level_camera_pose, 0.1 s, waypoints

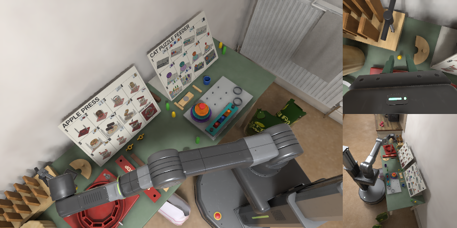R -478 957 161, -40 90 18, 40 -1 91, 32. Base. Camera 1068, -3 89 45, 100 3 0
R380739290460590518540499591032 B500500500

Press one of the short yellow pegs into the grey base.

R379746290459590518540500592032
